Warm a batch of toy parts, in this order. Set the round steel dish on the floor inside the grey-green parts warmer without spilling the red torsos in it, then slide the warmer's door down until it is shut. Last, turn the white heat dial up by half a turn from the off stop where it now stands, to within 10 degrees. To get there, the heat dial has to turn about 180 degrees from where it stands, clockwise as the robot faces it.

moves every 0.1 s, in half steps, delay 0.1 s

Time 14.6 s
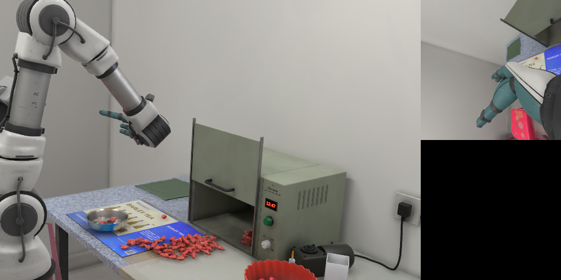C512 R433564614411491545539538584096t515488623i521606624m504606625r487607622e412496524

R497498500
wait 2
Re509500492
hold
Re510500490
hold
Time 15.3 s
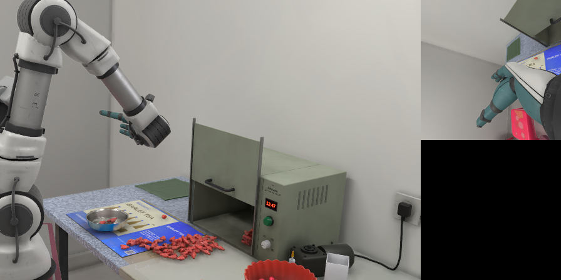C512 R434564614411491545539538584096t515488623i521606624m504606625r487607622e413496523

Re509500489
hold
Re512502486
hold
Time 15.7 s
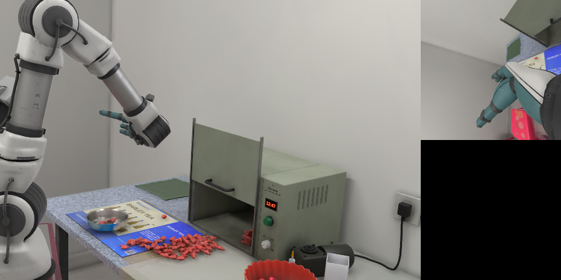C512 R433564614411491545539538584096t515488623i521606624m504606625r487607622e415496521

Re514502483
Re516502482
Re517502480
Re517504480
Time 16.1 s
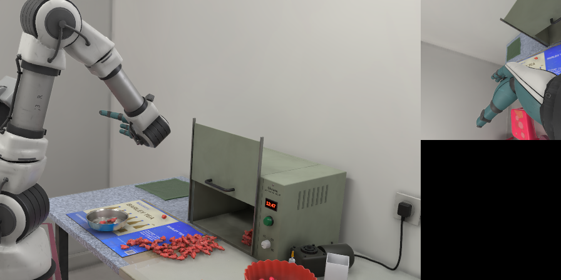C512 R433564614411491545539538584096t515488623i521606624m504606625r487607622e417496518

Re522504476
Re526506472
Re530508468
Re536510462
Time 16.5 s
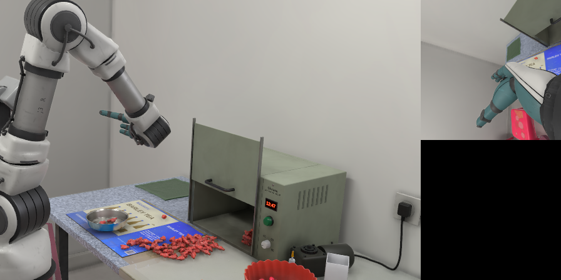C512 R433564614411491545539538584096t515488623i521606624m504606625r487607622e423497512

Re543514455
Re550520448
Re559526443
Re563532442
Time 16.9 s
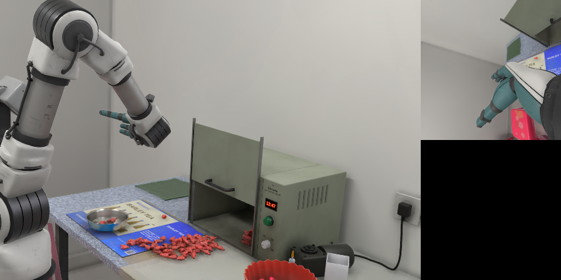C512 R433564614411491545538538584096t515488623i521606624m504606625r487607622e433501501

Re566538442
Re569544442
Re569550444
Re570554449
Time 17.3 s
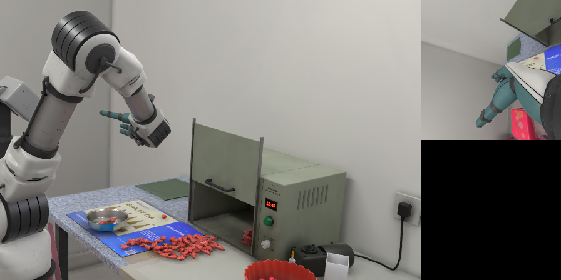C512 R433564614411490545538538584096t515488623i521606624m504606625r487607622e443507492

Re567556454
Re564558460
Re561560466
Re557560470
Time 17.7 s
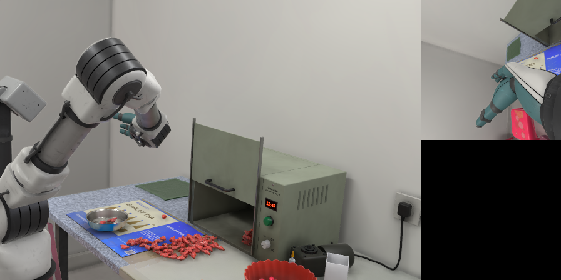C512 R433564614411491545539538584096t515488623i521606624m504606625r487607622e458519481

Re553560474
R497498503499500499500t500505501i500495501m500494500r500494500e544554482
R498504507497500494500t500512501i500488501m500488500r500488500e524524499
R500514514496500490500t500512501i500486501m500488500r500488500e505498514
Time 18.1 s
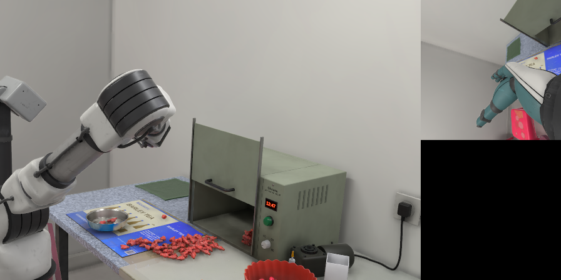C512 R433564614411491545539538584096t515489623i521604625m504605625r487605622e469532476

R500524523495500486500t500512500i500489500m500488500r500488500e500486528
R501532530492498480500t500512500i500489500m500488500r500488500e495476538
R499540537489498474500t500512500i500489500m500488500r500488500
R498548541485500470500t500512500i500489500m500488500r500488500
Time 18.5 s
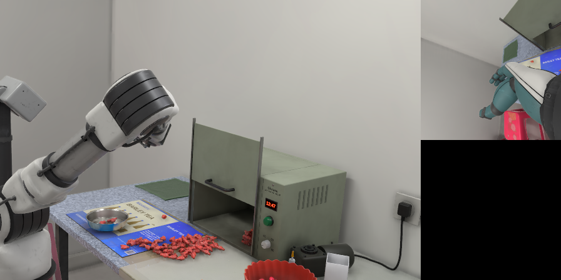C512 R434569618410501544542537583067t515505624i521587626m504588625r488588622e469530481

R495550544484502466500t500511500i500488500m500488500r500488500
R491550542484502463500t500510500i500488500m500488500r500488500
R490546541485502464500t500509500i500494500m500495500r500495500
R485544539485504464500t500502500i500496500m500496500r500496500
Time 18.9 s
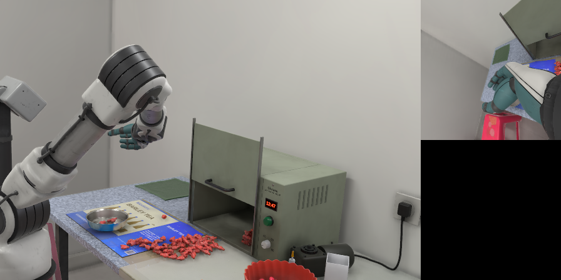C512 R434581627414527543551535579038t515520624i521572626m504573625r488573622e463519495

R482542537486504463500t500503500
R478542535486504463500t500505499i500495499m500497499
R477544531486506463500t500502500i500500499m500499500
R473544529488506462500i500501500
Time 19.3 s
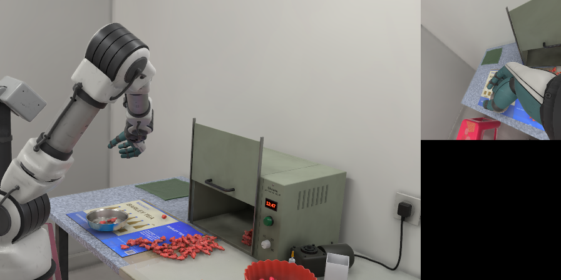C512 R432591635425552541561529574028t515525624i521567625m504569625r488569622e452510510

R471542525489508463500
R469544522492508463500
R467546521493508462500
R467548518493508462500
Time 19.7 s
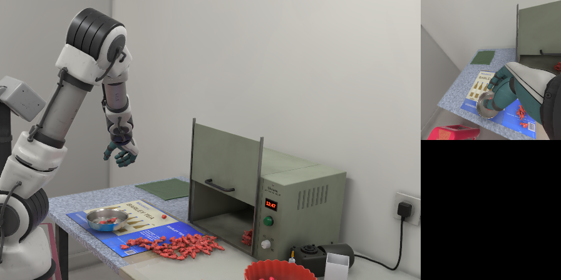C512 R426603641447575539571515569028t515525624i521568625m504568625r488569622e436502527

R464546515496508462500e457496567
R464546512496508462500e481508569
R465550509496508462500e496518576
R460552508499508462500
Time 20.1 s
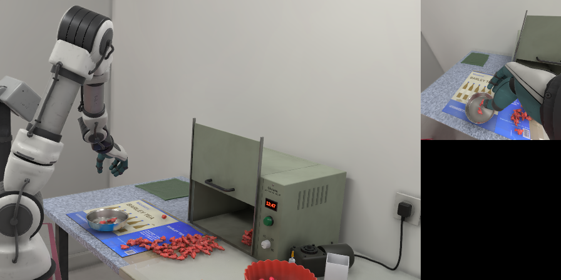C512 R421613644468586539576499565028t515525624i521568625m504568625r488569622e431502538

R462552507499508462500
R462550507499510462500
R460552505501510460500
R460552502502508462500
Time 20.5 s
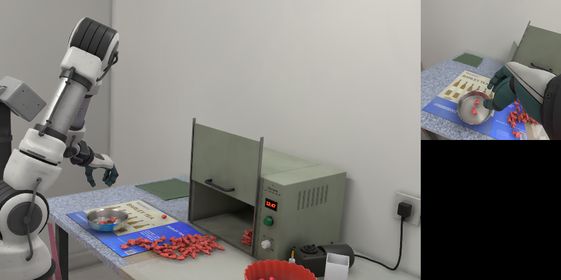C512 R414626645499592540577475559028t515525624i521568625m504568625r488569622e430512564

R462552501502508462500
R462552501502508462500
R463550502502508465500
R467544501502506467500
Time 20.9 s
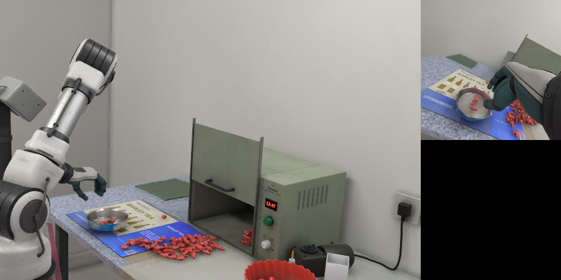C512 R407637646526588540570454555028t515525624i521568625m504568625r488569622e420527588

R472538497502506470500e452570574
R476530498502504476500
R484522498503502483500
R490512498503502489500
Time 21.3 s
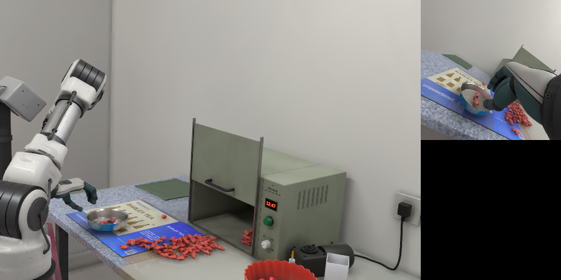C512 R403644646543581539563442552028t515525624i521568625m504568625r488569622e413537598

R494504497
R496500499
hold
hold
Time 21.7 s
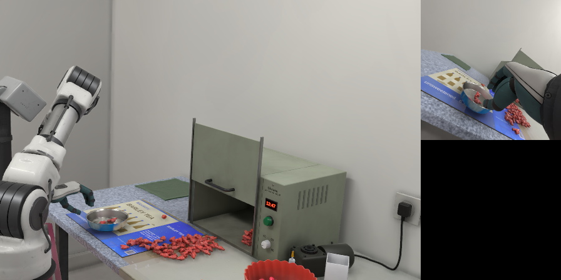C512 R402646646547579540560438551028t515525624i521568625m504568625r488569622e410541602

hold
hold
R499496499
R500494497
hold
R499496499
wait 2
R503510503
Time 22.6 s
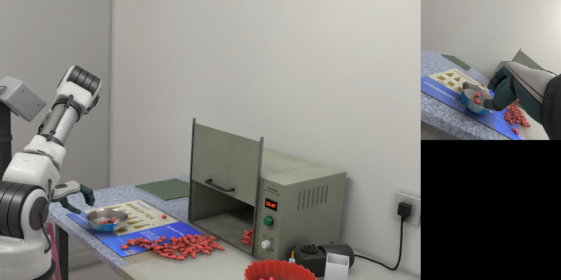C512 R402646646547579540560438551028t515525624i521568625m504568625r488569622e410541601

R508524509
R514538514
R515546516
R511546511
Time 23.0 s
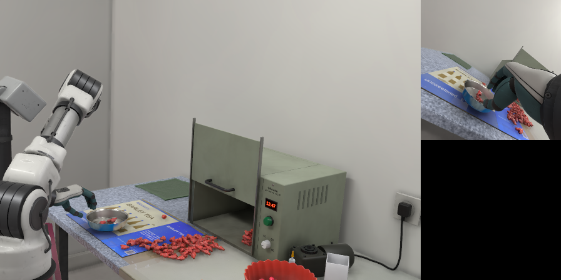C512 R403651648547579540560438551028t515525624i521568625m504568625r488569622e411545604

R506540506
R501534501
R499524499
R497514497
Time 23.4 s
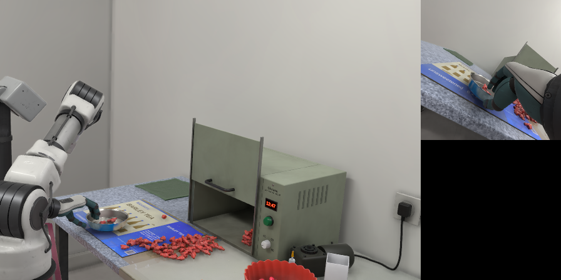C512 R405661650547579540560438551028t515525624i521568625m504568625r488569622e410554609

hold
hold
Rt500505500i500495500m500495500r500495500
hold
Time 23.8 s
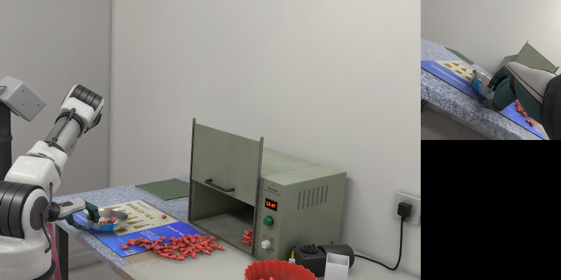C512 R405662650547579540560438551028t515525624i521568625m504568625r488568622e410555610

Rt500505500i500494500m500495500r500495500
Rt500505500i500494500m500495500r500494500
Rt500505500i500494500m500495500r500499500
Rt500505500i500494500m500494500
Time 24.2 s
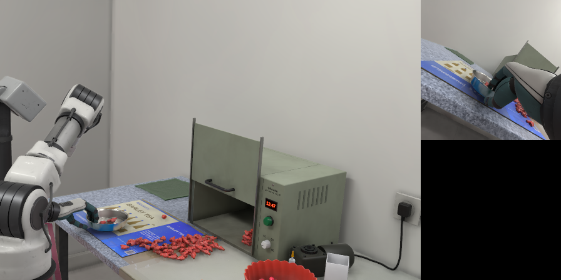C512 R405662650547579540560438551012t515533625i521559626m504560626r487563622e410555609

Rt500505500i500494500m500494500
Rt500505500i500494500m500494500
Rt500505500i500499499m500500499
R499498499t500505500
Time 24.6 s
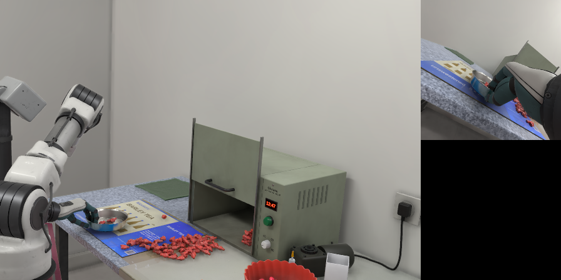C512 R405662650547579540560438551002t515538625i521555626m504556626r487564622e410555609

Rt500507497i499493497m500495498r500498499
Rt502521490i499483494m500490497r500496499
Rt505534480i498475489m501486494r500494498
Rt506538477i497474487m501486493
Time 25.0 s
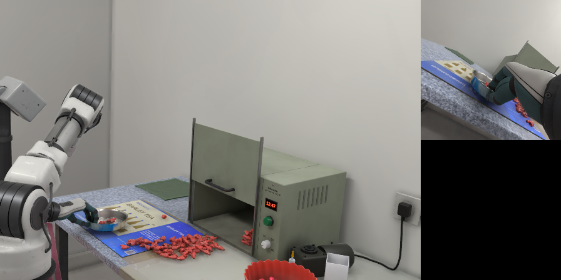C512 R405662650547579540560438551000t515541624i522553625m504555626r487561621e410555610

Rr501495498
R499496499
R500486497503500497500
R501472496506500492500r500497499e479484495
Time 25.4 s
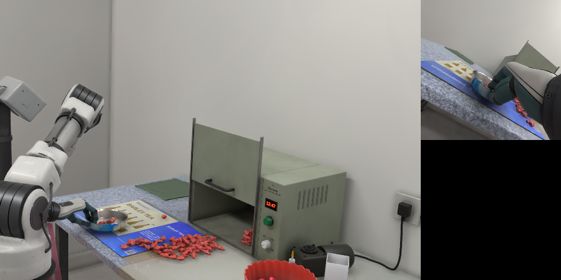C512 R405661650547578540560438551000t515542623i522553626m502554625r488560621e410554609

R510456493512502486500e465472490
R524444490514502483500e475468485
R550440482512502486500
R572446477507504493500
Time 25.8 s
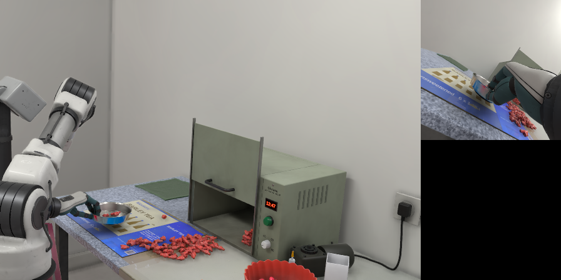C512 R409653648554571545554430546000t515542623i522553626m502553625r488559621e406550607

R592464474503504497500
R604484472501504499500
R605496473501506499500
R606496475500506497500
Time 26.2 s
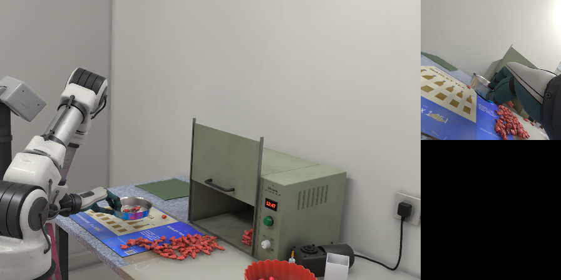C512 R429647643556570545555428543000t515542623i522553626m502553625r488559621e415542601

R608496479500504497500i497473486m503487493
R606494483501504499500
R602494490501504499500e561494474
R596496496501504499500
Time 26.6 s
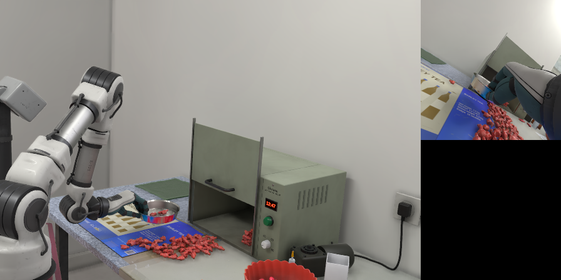C512 R455647639558570543556428541000t516542623i521553626m508553625r488559621e430539595

R582496501501504499500
R564496505
R545494506500502497500
R531496503
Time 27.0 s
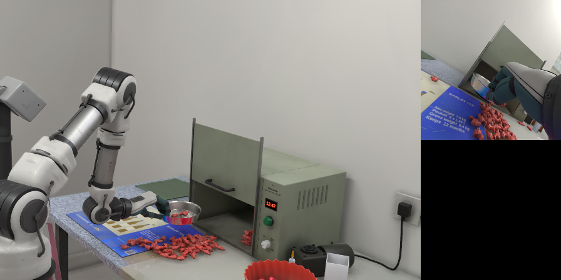C512 R469647640559569542557428540000t516542623i521553626m509553625r488559621e436539592

R513494502
hold
hold
Rt506536478m496486492
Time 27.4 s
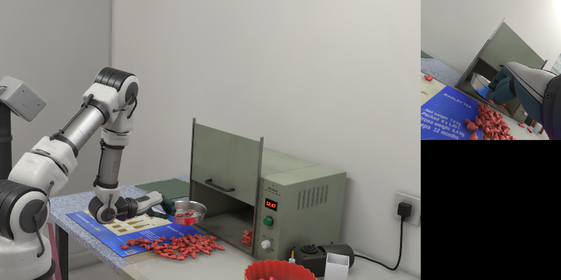C512 R472647640559569541557428540000t516542623i521553626m509553625r488559621e438538591

hold
R499496499
R501496496501502499500
R507496490500504500500i497474486m496486491
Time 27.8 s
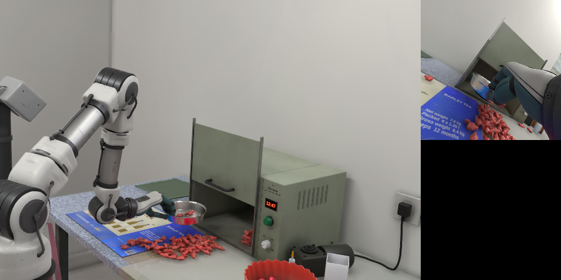C512 R472647640559569541557428540000t516541623i521553626m509553625r488559621e438538591

R518496496
R537496512499502501500
R552494530500502503500i497474486m500487492
R560494542500502503500
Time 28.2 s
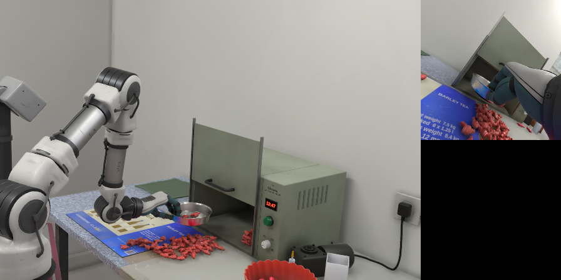C512 R478648641559571539559429540000t516541623i522553626m504553625r488559620e439538589

R562494549499502501500
R564496552
R564498552
R564502552501502499500
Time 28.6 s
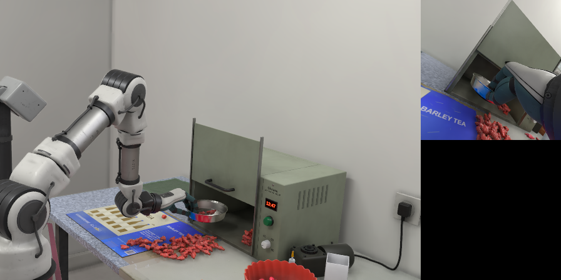C512 R494648653558572538560431539000t516541623i521553626m504553625r488559620e445540588

R563506553
R560514550500500500500
R557520548500500500500
R550526540500502500500
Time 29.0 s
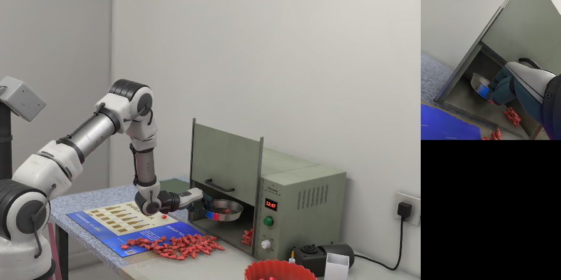C512 R506651663558573537561431539000t516541623i521553626m504553625r488559620e448546590

R541530533499500501500
R527530522
R514524512500500500500
R504518504
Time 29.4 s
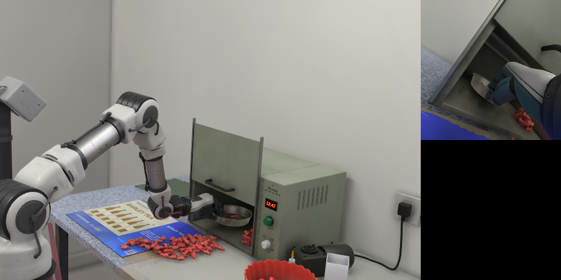C512 R513658669557574536562433540000t516541623i521553626m504553625r488559620e452554593

R500508500
hold
R499498499500500500500
hold
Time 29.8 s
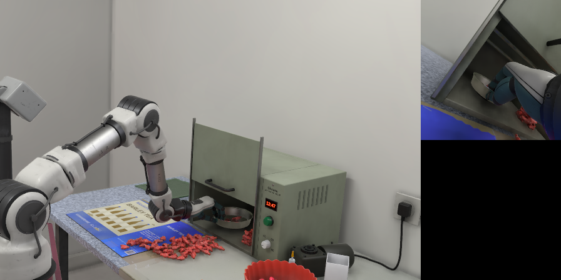C512 R514660670557574536562432540000t516542623i521553626m504553625r488559620e453557594

R499498499
R499500499501500501500t503520491i499486494m500493496r500499500
Rt500499500i500499500m500499500r500499500
R499498499500500500500t500498500i499502500m500502500r500502500
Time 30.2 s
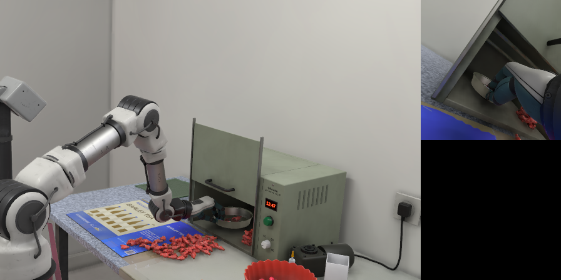C512 R514660670557574536563433539000t516540624i523553626m504553625r488559621e453557594

Rt500497500i500504500m500504500r500505500
Rt500490500i500511499m500511500r500509500
Rt499488501i500512499m500510500r500510501
Rt499493501i499508499m500506500r500504501
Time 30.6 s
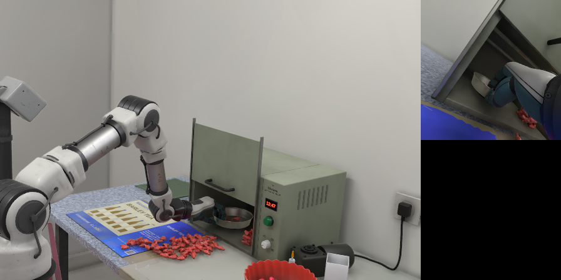C512 R514660670557574536563433540017t515531624i522564625m504563625r488567621e453557594

Ri499501500r500498501
R499490499t500497500i500501500m500503500r500499500
R499478499i500501500
R493468493
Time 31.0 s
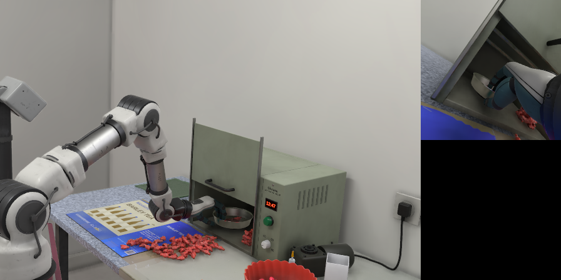C512 R514658670557574536563433540025t515527624i521567625m504567625r488567621e452556593

R483464480501498499500
R471462464t500505500i500496500m500495500r500496500e496458476
R458464446501496499500
R451458433500494500500t500505500i500495500m500495500r500495500
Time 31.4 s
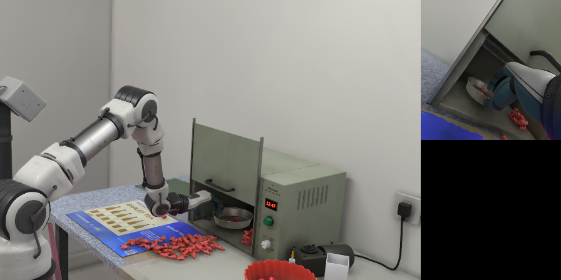C512 R510652665557574537562432540022t515529624i521565625m504565625r488566621e451550591

R450446429499494501500t500504500i500495500m500495500r500495500
R456432431497494503500t500504500i500495500m500495500r500496500
R464422437496494504500t500504500i500495500m500495500r500495500
R475412443494494508500t500504500i500495500m500495500r500495500
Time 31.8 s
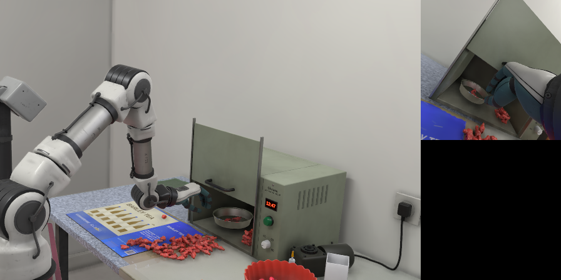C512 R499639649554575539561434544009t515534624i521558625m504558625r488559621e446531578

R488402450493494510500t500505500i500495500m500495500r500495500
R505402465491494511500t500505500i500495500m500494500r500495500
R524410482490494513500t500505500i500495500r500495500
R538424496490496513500t500502500i500498500m500499500
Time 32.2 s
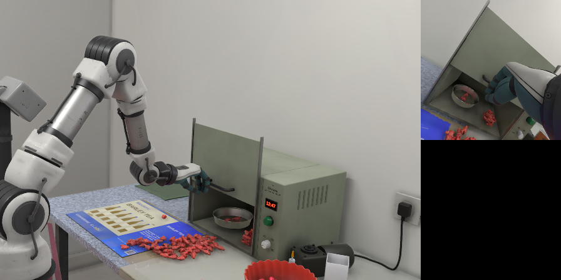C512 R500620641546581536564442550000t515540625i521553626m504551626r488553622e437513561

R547446508490496513500t501512496i499492497m501496498
R541468513491496508500t503525489i498485493m501492496
R530478510494498506500t504530485i498482491m501491495
R515486507t503520491i500487494m500495497
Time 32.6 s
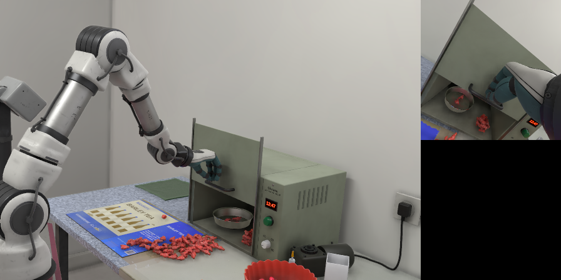C512 R507612643539586532566449555000t514544624i519551625m504549624r488551621e436511556

R506492503t502510496i501492497m500498499
Rt501500499i500498499m499501500
Rt500500499
Rt500501499i500498499
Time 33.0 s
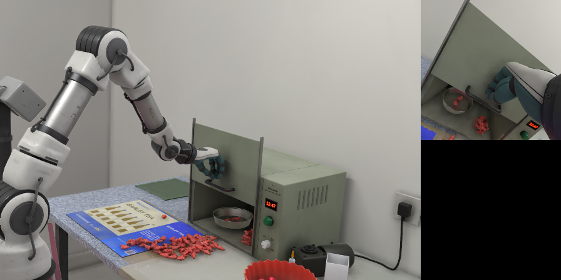C512 R509611643539587532567450555000t515543623i521552625m504550625r488551621e436510555

hold
hold
R497498503
Rm501499500
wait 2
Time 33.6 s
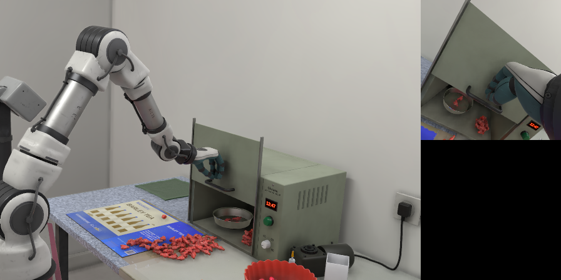C512 R509612644539587532566450555000t514542623i522552625m504550624r488551621e436511556

R497510500i500498500
R494522500
R494532500
R496540501
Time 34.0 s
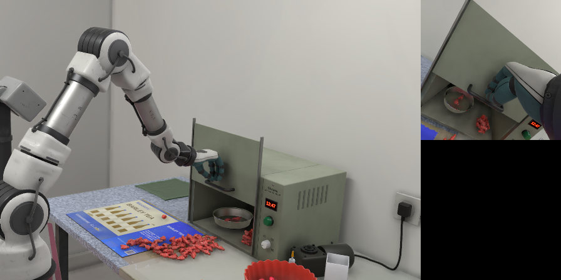C512 R509614644539586532567450555000t515542623i522552626m504550625r488551621e437512557

R497552500
R497566500i499497499
R500580500
R500586500
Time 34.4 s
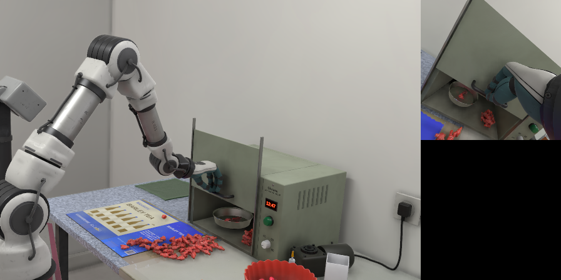C512 R508625644539586532567450555000t515542623i522552626m504549624r488551621e443517562

R499590499
R499586499t500503499
R500576500
R500562500
